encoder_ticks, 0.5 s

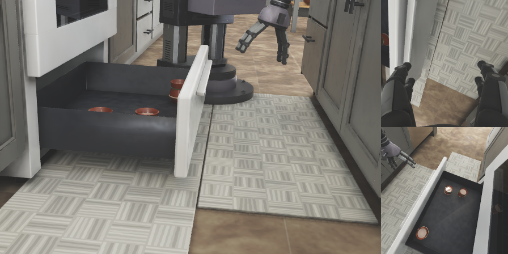R joints 30 158 210 -14 -91 -95, 755 -470 375, -13 -20 -97, 40 89 -24, 126, tips 18 -74 147, 18 74 147, -18 74 147, -18 -74 147. Torso joints 283. Camera 1715 -1577 630, -71 62 -33, 64 77 5
2385,158,210,1888,1014,963,126,18,-74,147,18,74,147,-18,74,147,-18,-74,147,283

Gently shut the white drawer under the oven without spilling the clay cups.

2387,135,185,1771,958,1163,126,18,-74,147,18,74,147,-18,74,147,-18,-74,147,284
